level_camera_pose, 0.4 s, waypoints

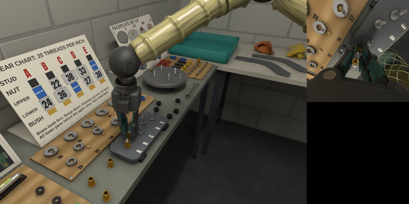R -76 449 549, 0 100 0, 99 0 -13, 18. Camera 509, 1 53 85, 100 -1 0
R481612387500600500599500487018

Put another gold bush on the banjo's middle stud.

R473603372500600500600500509029
